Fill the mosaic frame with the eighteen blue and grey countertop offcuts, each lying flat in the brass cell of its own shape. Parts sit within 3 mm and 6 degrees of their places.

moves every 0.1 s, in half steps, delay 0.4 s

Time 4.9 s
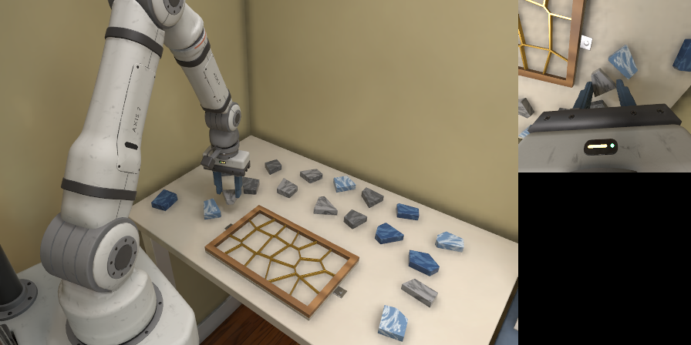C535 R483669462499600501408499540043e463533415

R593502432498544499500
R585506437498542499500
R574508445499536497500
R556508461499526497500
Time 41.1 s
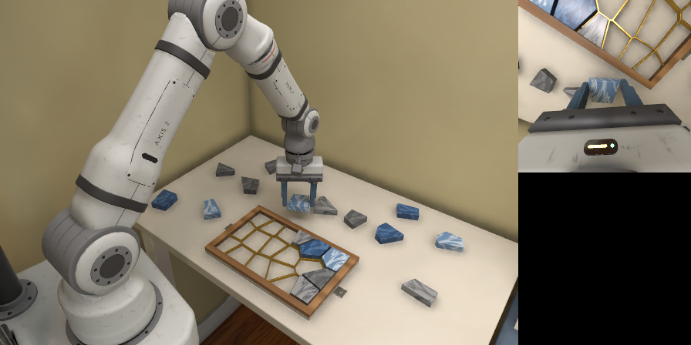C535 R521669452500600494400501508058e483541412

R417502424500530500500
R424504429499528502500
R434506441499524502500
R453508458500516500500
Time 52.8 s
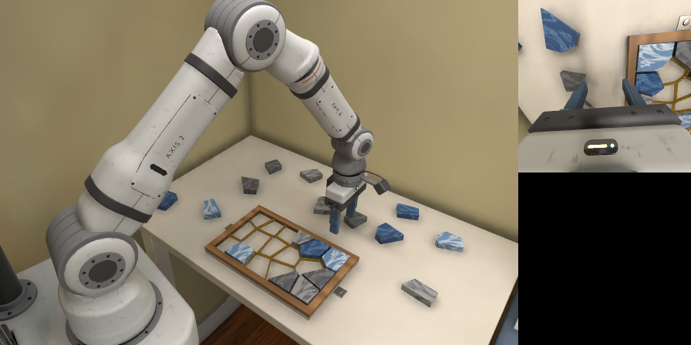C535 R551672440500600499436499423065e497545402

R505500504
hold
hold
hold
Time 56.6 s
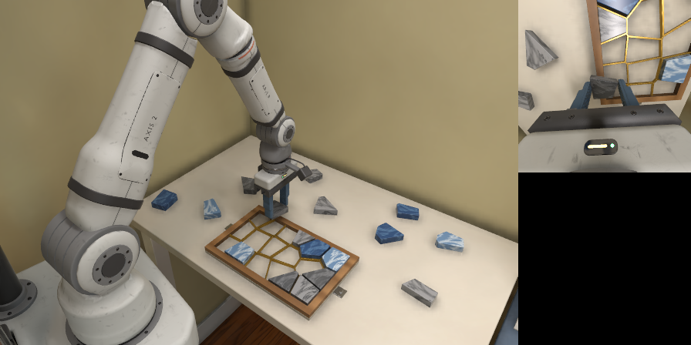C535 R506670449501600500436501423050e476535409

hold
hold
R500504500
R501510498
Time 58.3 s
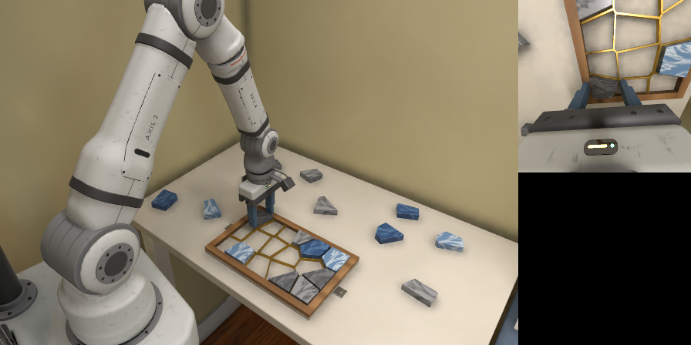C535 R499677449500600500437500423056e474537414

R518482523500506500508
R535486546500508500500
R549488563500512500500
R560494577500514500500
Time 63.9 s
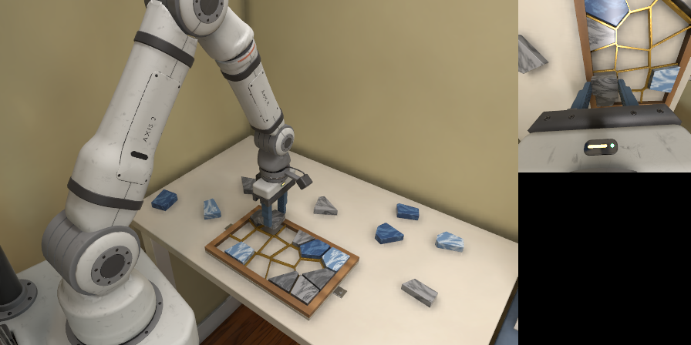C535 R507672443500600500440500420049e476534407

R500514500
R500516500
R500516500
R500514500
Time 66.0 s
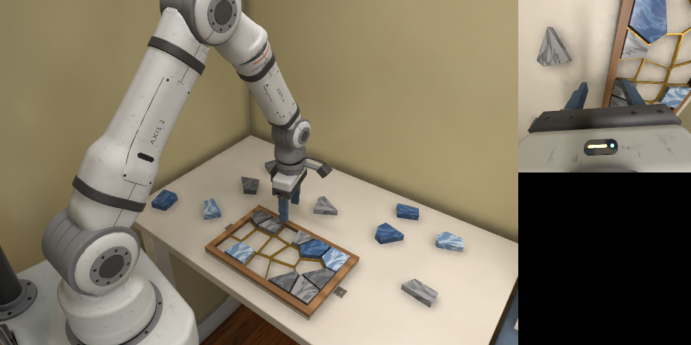C535 R519671451500600500461500408069e481538410

R535508524503480499500
R517504512503490499500
hold
hold
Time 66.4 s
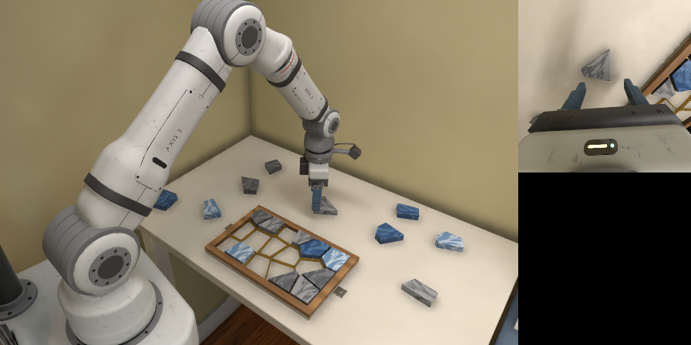C535 R536673464499600499496499400072e490549416

hold
hold
R500506500
R500516500
R500520500
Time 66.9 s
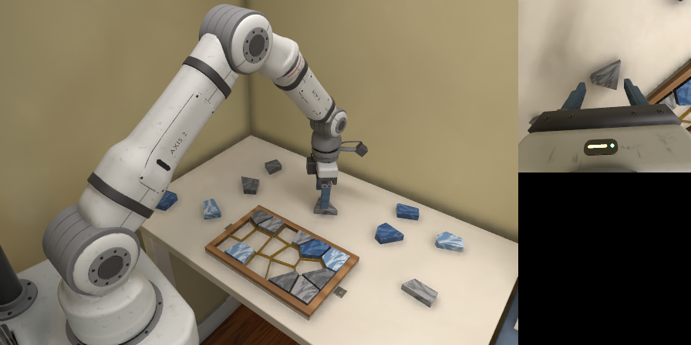C535 R539674466500600500502500400072e492552417

R500518500
R498514499
R498508499
R500504500
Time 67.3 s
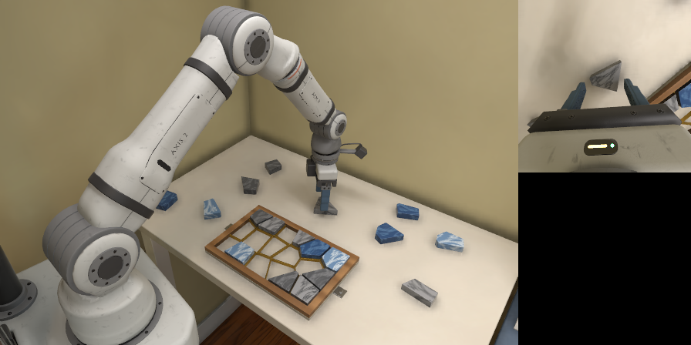C535 R540676466500600500502500400072e493553418

R500502500500500500460
R500500500500500500460
R500500500500500500460
R500500500500500500460
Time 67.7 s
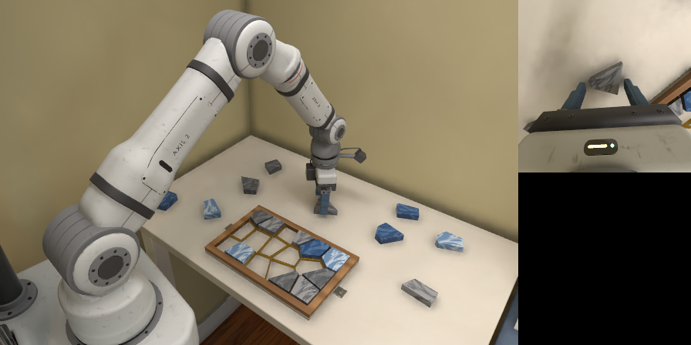C535 R539679466500600500502500400072e494555419

R500500500500500500460
R500500500500500500490
R500498500500500500490
R500488500500500500490
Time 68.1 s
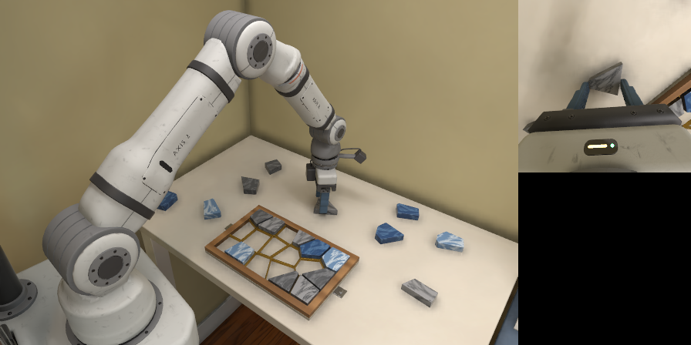C535 R539679466500600500502500400058e494555419

R499478497
R493468486500510500500
R486464472500524500500
R474466449498542499500
R463472429498558499500
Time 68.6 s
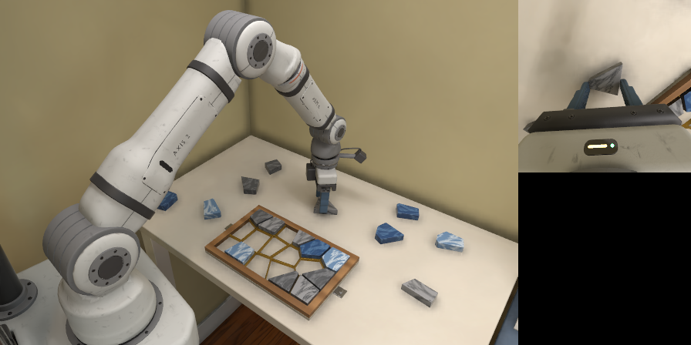C535 R540678466500600500502500400057e494555419

R455484413500572500500
R450492404500580500500
R448496401500584500500
R448498401499584502500
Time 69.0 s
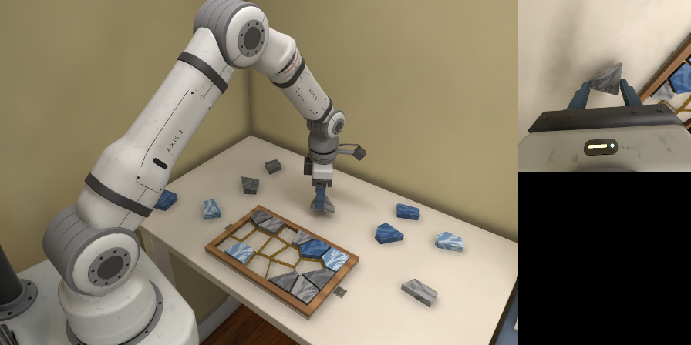C535 R536671460500600500484500401057e490547414

R448500401499584502500
R449502401497582501500
R452504409497576501500
R460508421500568500500
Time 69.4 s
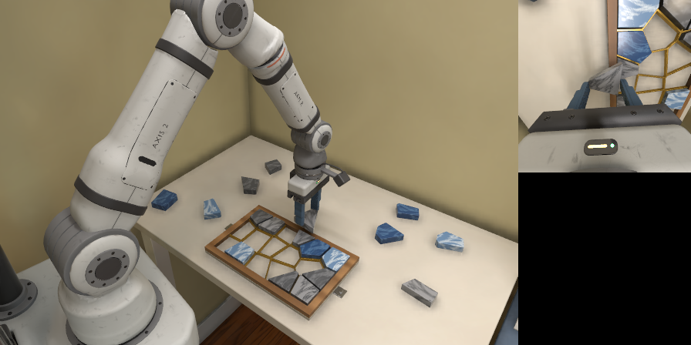C535 R526669440500600501432501426057e484536403

R470508443500550500500
R481506463499530502500
R490504483497514501500
hold
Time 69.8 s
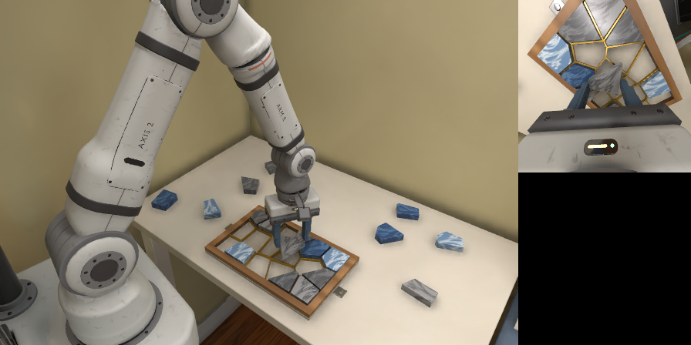C535 R515670418500600500402500479057e480529393

R500498500500500500500
hold
hold
R500506500
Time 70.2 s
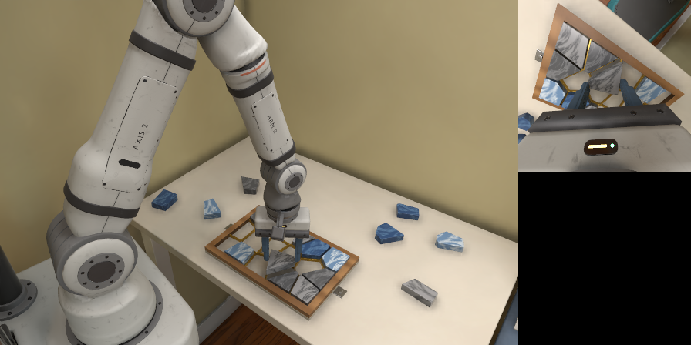C535 R511671409500600500400500506057e480528389

R501512498
R501514498
R500514500
R500514500
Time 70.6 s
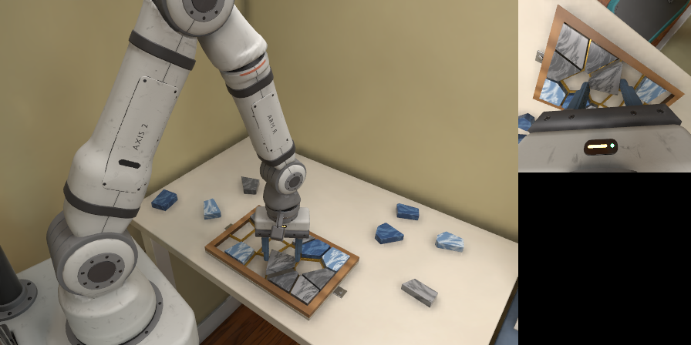C535 R511671409500600500400500506057e480528389

R498514499
R498510499
R499508497500500500510
R501502498501500498505
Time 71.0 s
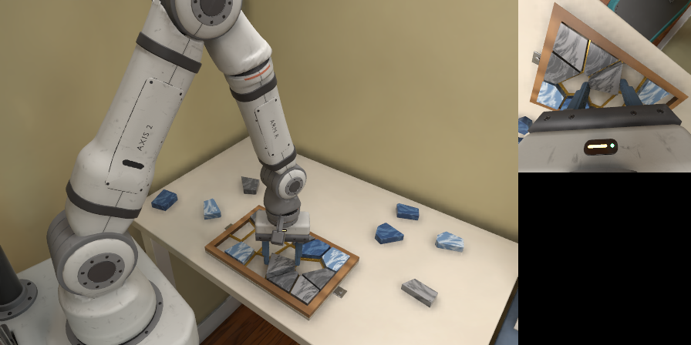C535 R511674409500600500400500506057e482530391

hold
R500500500
R500498500
R500490500
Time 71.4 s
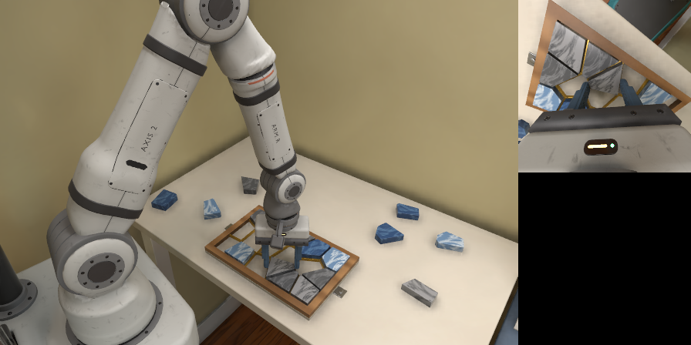C535 R511677409500600500400500506057e484531392

R502480501
R512478507
R530480517500502500507
R554486530499504502500
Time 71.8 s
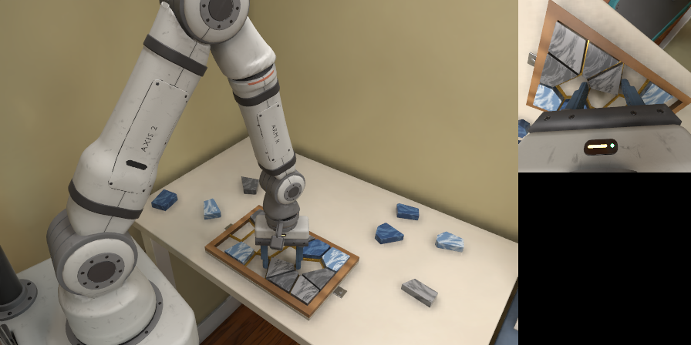C535 R511677409500600500400500506062e484531392

R578490541499504502500
R596494551500504500500
R604498557501506498500
R607500560500506500500
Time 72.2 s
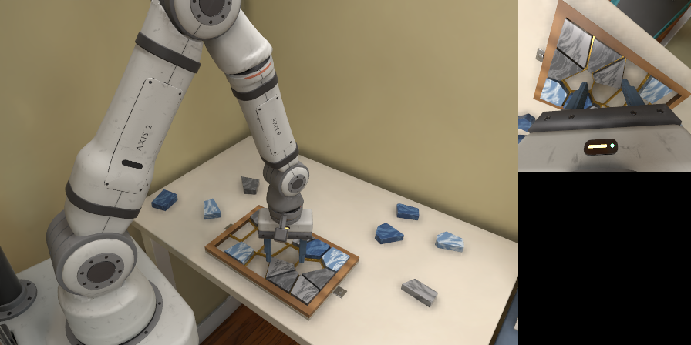C535 R514673411500600500400500506062e482529390

R607500560500506500500
R607500560501506498500
R608500558501506498500
R608500558501506498500
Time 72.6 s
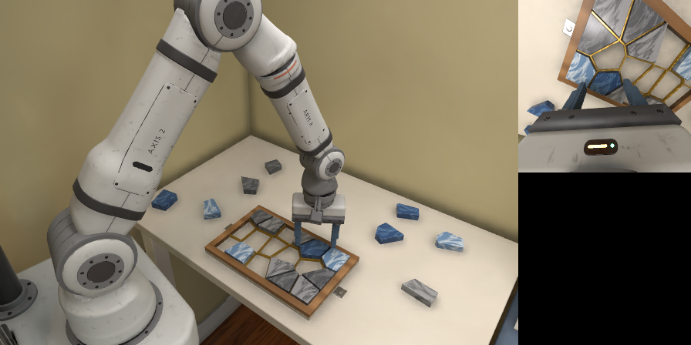C535 R533671422500600500400500510069e490536394

R607502560501506498500
R607502560501504498500
R607504560501504498500
R599506554501506498500
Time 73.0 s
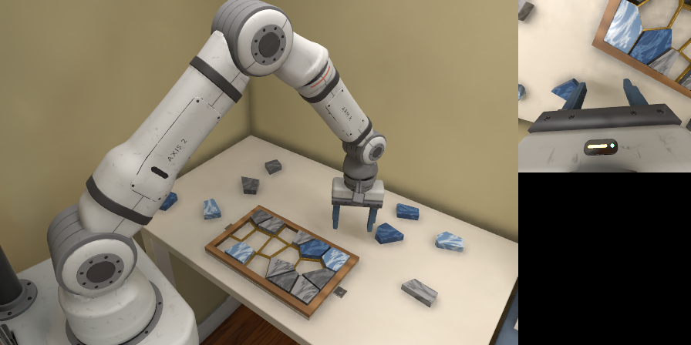C535 R557671435500600500401500514069e501548400

R587510547501506498500
R564508534
R539508521
R519502511
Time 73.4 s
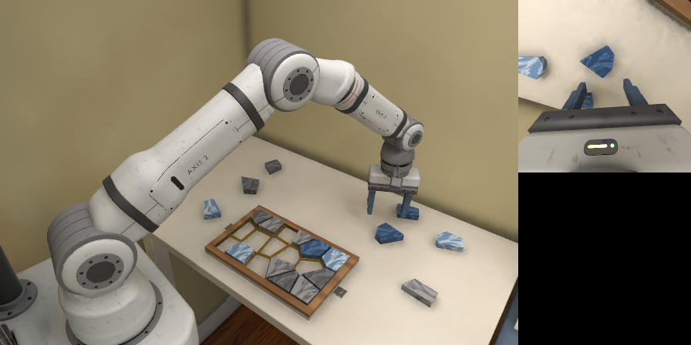C535 R580671448500600500402500518069e512566407

hold
R500498500500502500500
hold
hold
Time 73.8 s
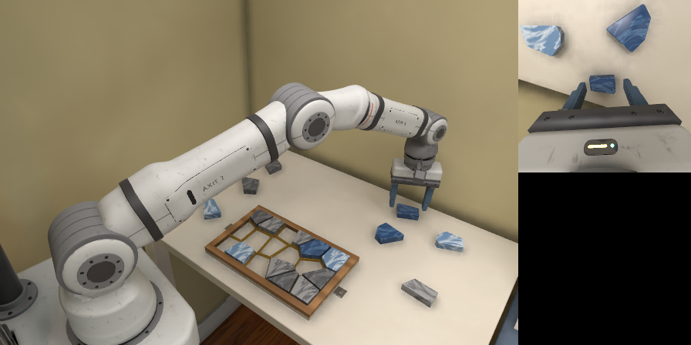C535 R595674456500600500402500521069e519587410

R499508502
R501516503
R502520501
R500518500
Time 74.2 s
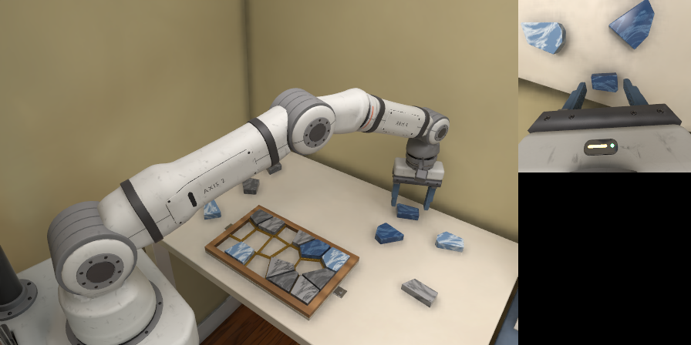C535 R595673456500600500402500522069e520587411

R500514500
R500510500
hold
R498502499500500500460
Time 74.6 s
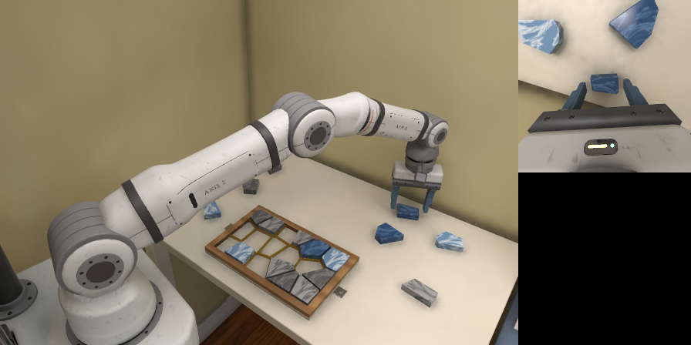C535 R595676457500600500402500522069e520589411

R498500499500500500460
R500500500500500500460
R500500500500500500460
R500500500500500500460
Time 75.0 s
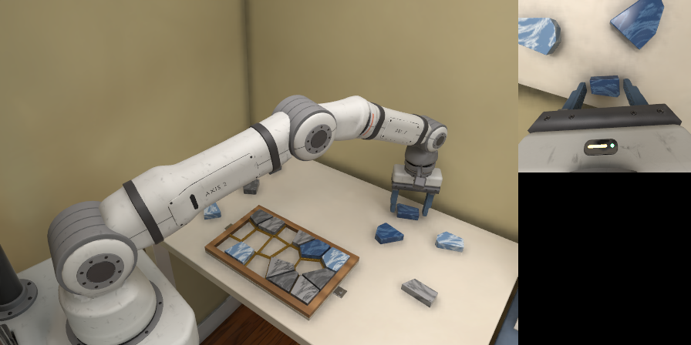C535 R595679457500600500402500522069e520591411

R500500500500500500490
R500498500500500500490
R500490500500500500490
R498478499
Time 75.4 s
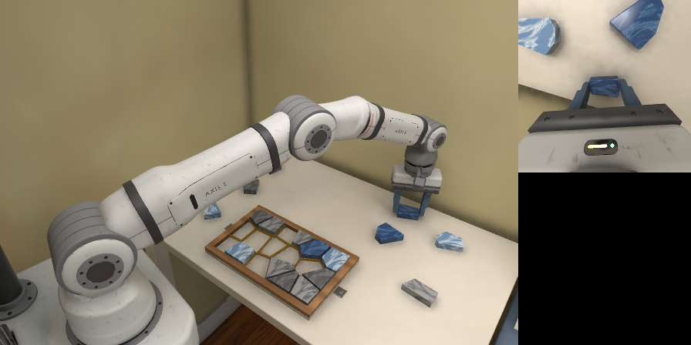C535 R595679457500600500402500522054e520591411

R485466495500506500500
R466462492500516500500
R440466487501530498500
R417474481500540500500
R397482476500550500500
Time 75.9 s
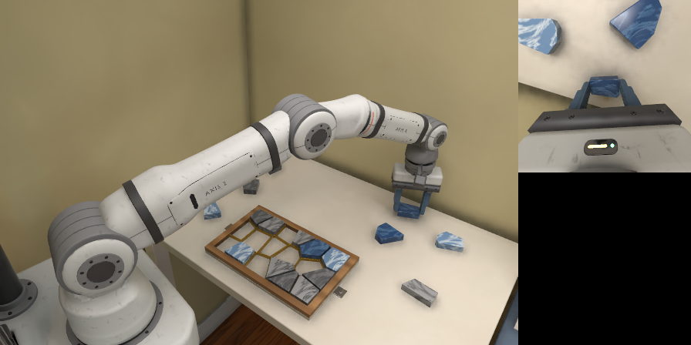C535 R595677457500600500402500522054e520589411

R387492474499556502500
R380496474499556502500
R381498472499556502500
R381498472499558502500
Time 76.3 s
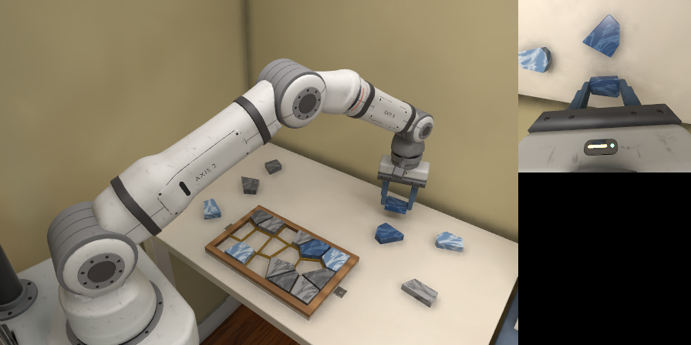C535 R580670453501600500411501545054e510565408

R381500472501558503500
R382500475502558501500
R383498473500558500500
R381498472499558502500
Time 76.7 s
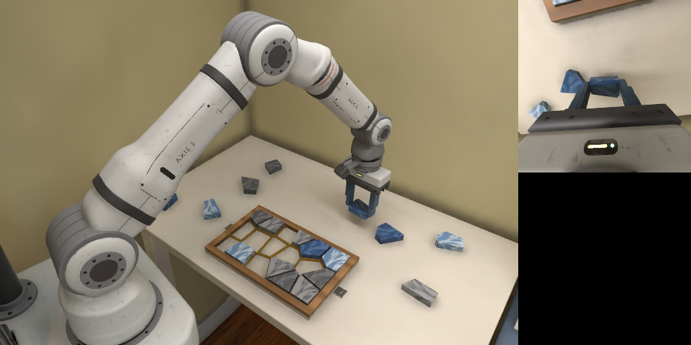C535 R558669448501600500434501575054e500551407

R382500475499558502500
R382500475499558502500
R382498475499558502500
R383498473499558502500
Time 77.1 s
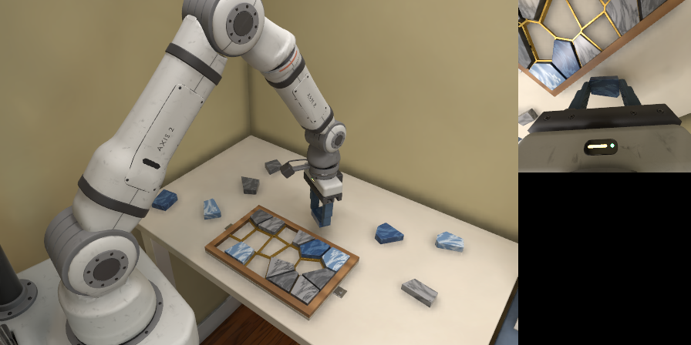C535 R532669442501600500472500596054e487539404

R385502473500556500500
R393506475500552500500
R407508479501546503500
R432508485501534503500
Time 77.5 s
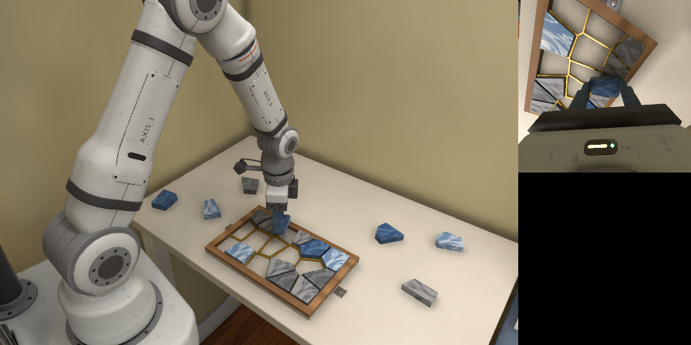C535 R503669435501600500521500598054e472529402

R458506492500522500500
R479502497500512500500
hold
R501500498
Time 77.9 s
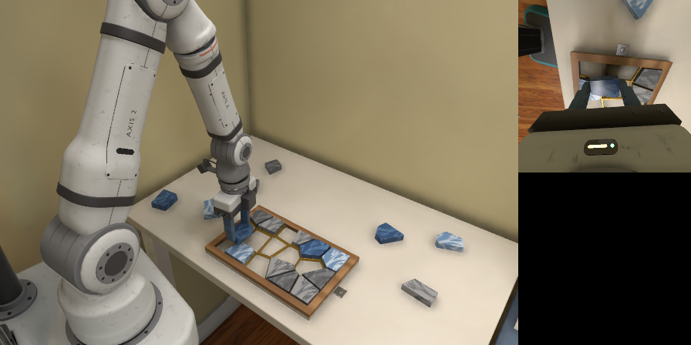C535 R483671430500600500552500585054e464526402

hold
hold
R500504500
R503510499
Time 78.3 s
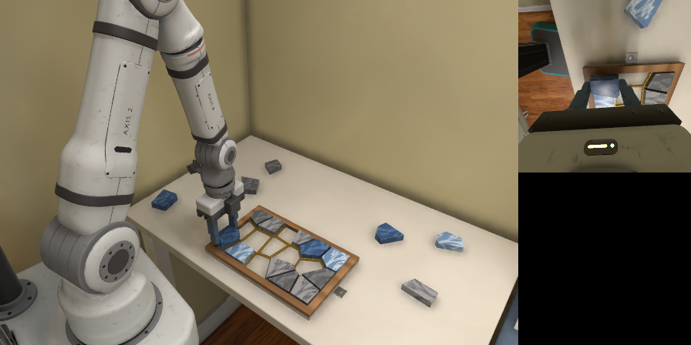C535 R477672429500600500561500579054e461526402

R503514499
R500516500
R500516500
R500516500
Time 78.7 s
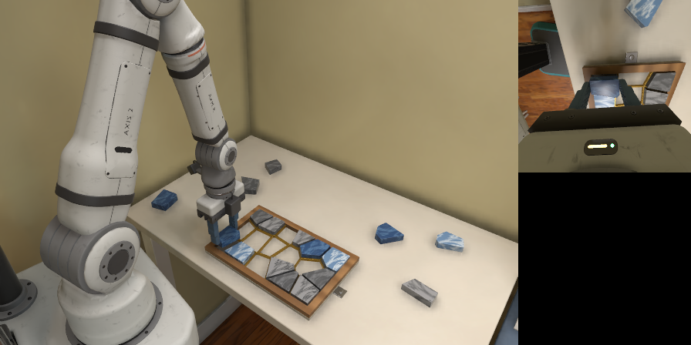C535 R477672429500600500561500579054e462526403

R500510500
R500506500500500500510
R500502500500500500506
hold
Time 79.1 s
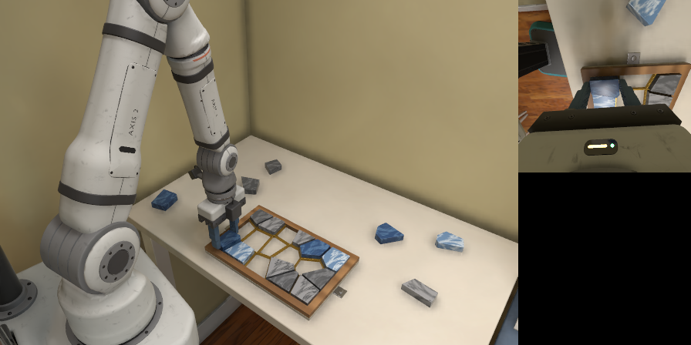C535 R478676429500600500561500579054e464528406

hold
R500498500
R498488499
R500480500
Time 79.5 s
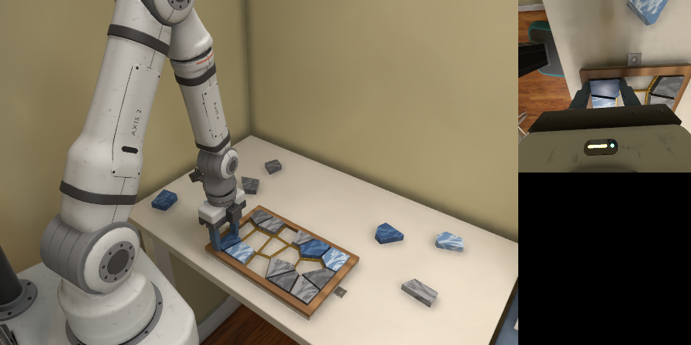C535 R478677429500600500561500579055e465529408

R503478512500498500500
R507480529500496500511
R512484553500492500500
R515488574500488500500
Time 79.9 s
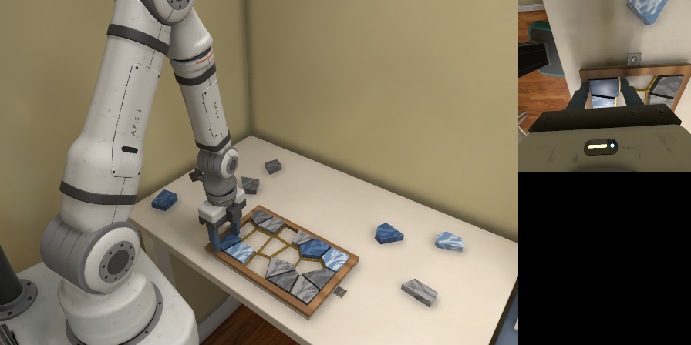C535 R478676429500600500561500579060e464528406

R519494591500486500500
R523498602500484500500
R523500606500484500500
R523500606500484500500
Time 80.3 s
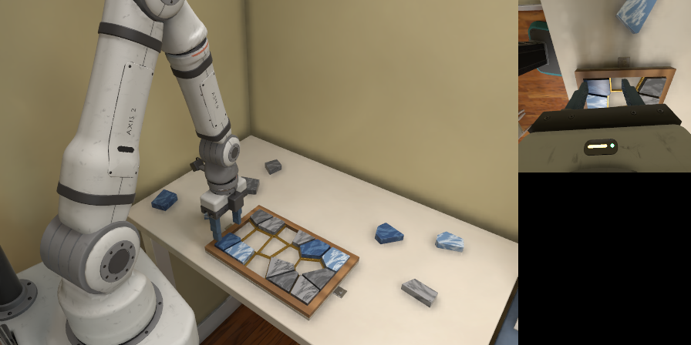C535 R479672435500600500558500581067e462527406

R521502606502484501500
R522504604502484501500
R520508594502484501500
R518510584501486498500
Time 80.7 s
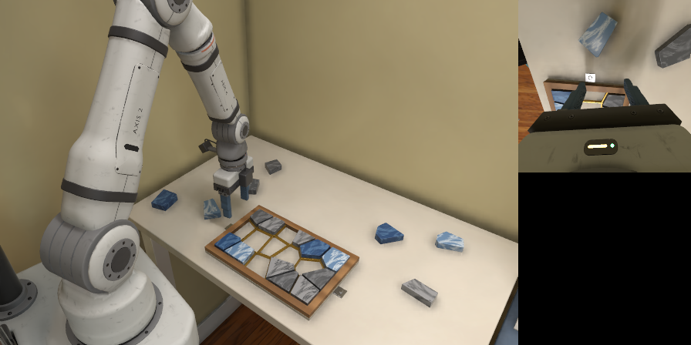C535 R484671457500600499549500587071e463533415

R513510560501492498500
R507508538502496501500
R504504517502496501500
R502500505
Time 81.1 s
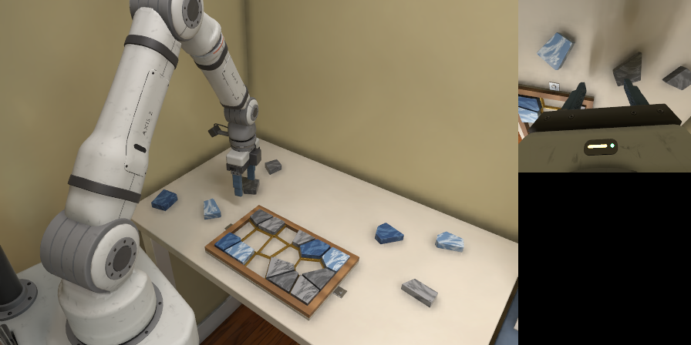C535 R488672479499600500537501593071e465542426

hold
hold
R499508497
R498516499
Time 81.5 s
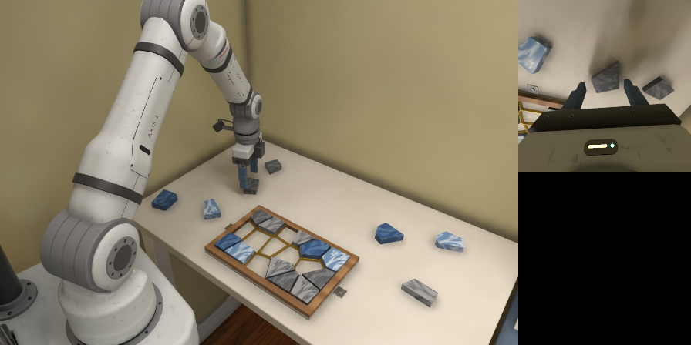C535 R490674489500600500533500595071e466548431

R500520500
R500518500
R500514500
R500508500
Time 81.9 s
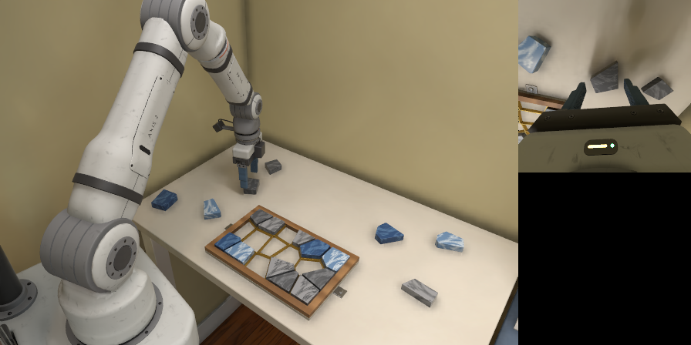C535 R490674489500600500533500595071e466548431

R500504500
R498502499500500500460
R498500499500500500460
R500500500500500500460
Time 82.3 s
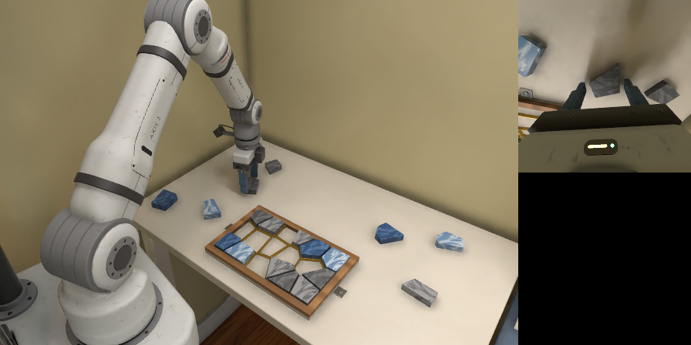C535 R490678489500600500533500595071e467550433

R500500500500500500460
R500500500500500500490
R500500500500500500490
R500498500500500500490
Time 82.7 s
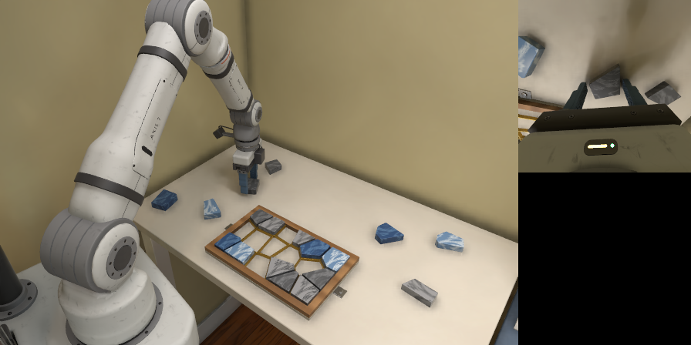C535 R490679489500600500533500595062e467550433

R500488500
R501476498500498500500
R501468487500490500500
R502464475500476500500
R504466456500456500500
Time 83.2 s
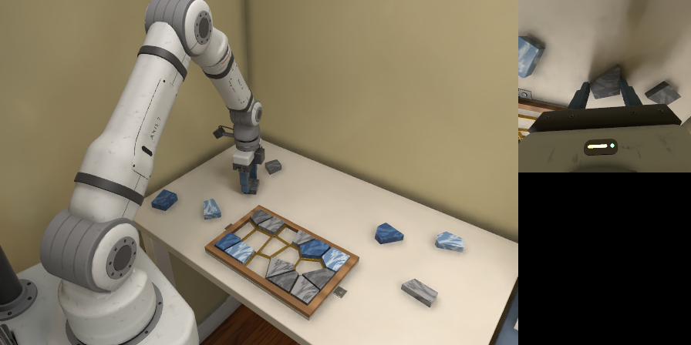C535 R490679489500600500533500595057e467550433

R507474440500438500500
R509484425500422500500
R508492418500414500500
R507498414498412499500
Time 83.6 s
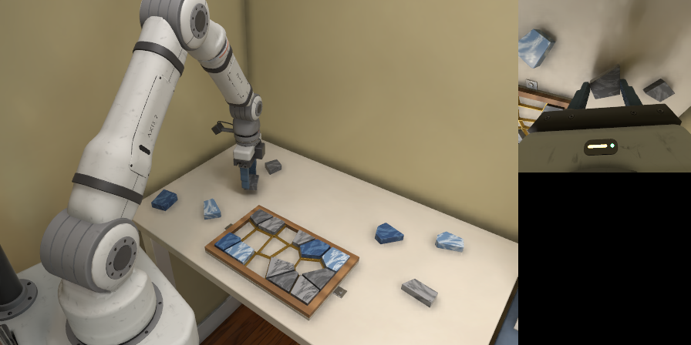C535 R490673486500600500524500597057e466546429

R509498414498410499500
R509498414500410500500
R509498414500410500500
R507498414498410499500
